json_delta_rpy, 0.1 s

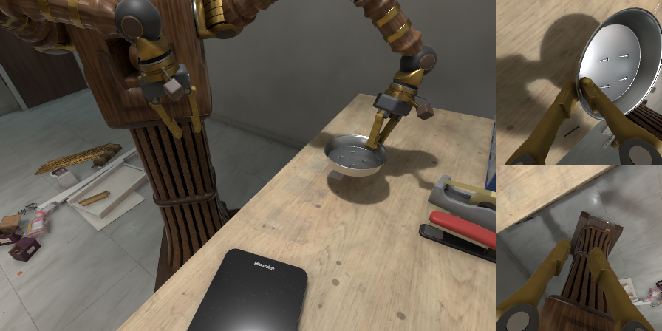R 397 122 220, -3 17 -99, 7 -98 -17, 26. L 377 580 98, 18 -38 -91, 38 -82 42, 3. Camera 916 208 499, -79 6 -61, 12 99 -6

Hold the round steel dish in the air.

{"right": {"position": {"x": 4.2, "y": 14.9, "z": -6.0}, "rotation": {"roll": 1.5, "pitch": 0.2, "yaw": 0.6}}, "left": {"position": {"x": 4.0, "y": -21.1, "z": 0.3}, "rotation": {"roll": -0.2, "pitch": 0.0, "yaw": -3.8}, "grip": 0.00}}
